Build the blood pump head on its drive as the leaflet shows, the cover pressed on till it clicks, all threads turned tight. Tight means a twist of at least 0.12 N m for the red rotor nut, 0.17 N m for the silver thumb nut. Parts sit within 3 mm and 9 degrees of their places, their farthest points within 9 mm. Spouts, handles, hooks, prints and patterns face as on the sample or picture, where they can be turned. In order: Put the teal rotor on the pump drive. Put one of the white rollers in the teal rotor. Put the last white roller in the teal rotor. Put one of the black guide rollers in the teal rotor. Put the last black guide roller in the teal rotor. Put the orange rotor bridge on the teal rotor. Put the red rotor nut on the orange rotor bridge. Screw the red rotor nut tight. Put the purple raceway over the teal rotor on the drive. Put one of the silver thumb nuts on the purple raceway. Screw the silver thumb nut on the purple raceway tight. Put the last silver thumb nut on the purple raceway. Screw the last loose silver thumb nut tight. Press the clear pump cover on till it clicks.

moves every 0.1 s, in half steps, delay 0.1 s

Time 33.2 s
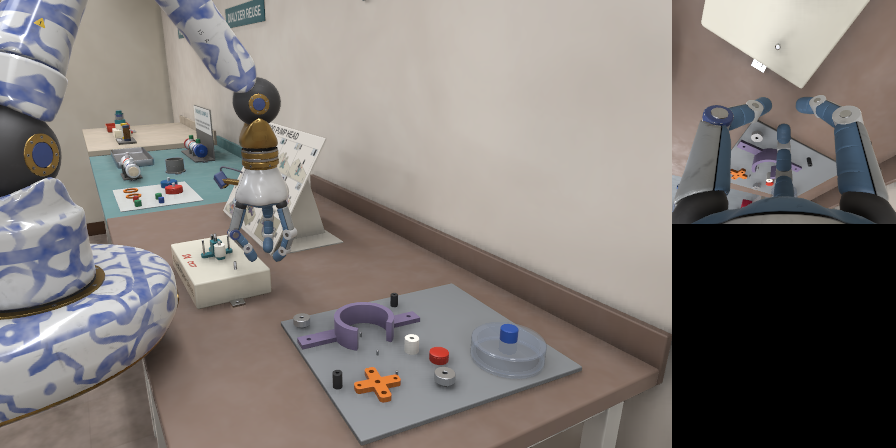C518 R468580452499600502584499554032t500475646i521512646m479512646e421454433

R558502456499462498500
R560502455499462498500
R558502456499462498500
R557502454499462498500e542510489
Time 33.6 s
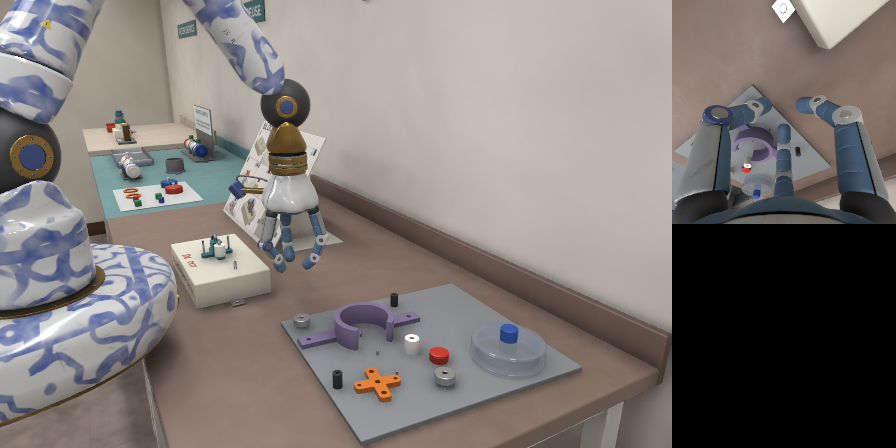C518 R481581443500600502567499575032t500475646i521512646m479512646e430455430

R559502453499460498500e542512489
R557502454499462498500
R557502454499462498500
R558502456499462498500
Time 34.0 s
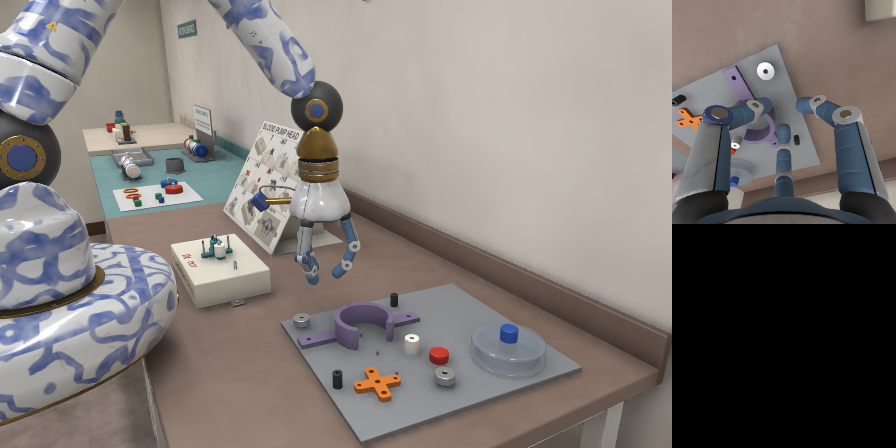C518 R493581433500600501543499590032t500475646i521512646m479512646e439457426

R560502455500462500500
R558502456500462500500
R558502456499462498500
R557502454499462498500
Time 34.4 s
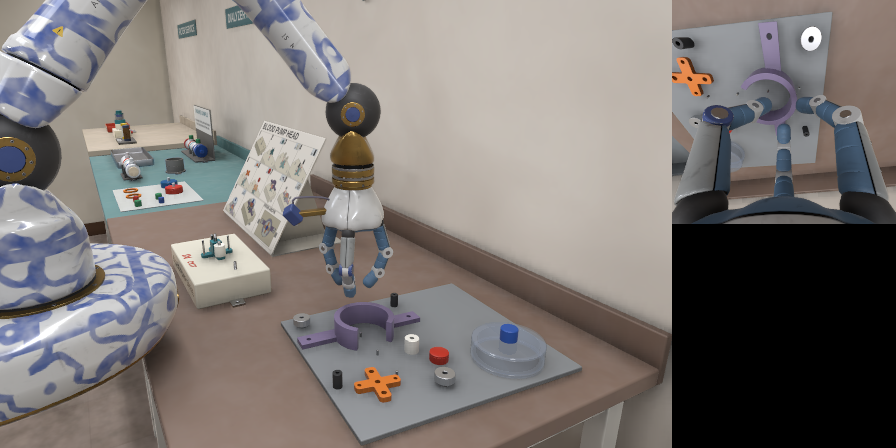C518 R505582423499600501516499599032t500475646i521512646m479512646e449460421

R559502453499462498500
R558504456499462498500
R556508457499462498500
R553512459499464498500
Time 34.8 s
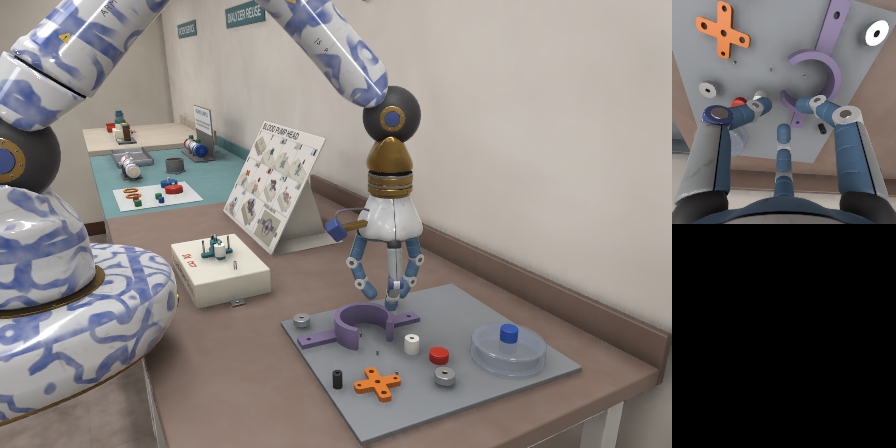C518 R517583414500600500488500599032t500475646i521512646m479512646e457464415

R539524471500472500500e534528487
R521532484500480500500
R508524494499488498500
hold
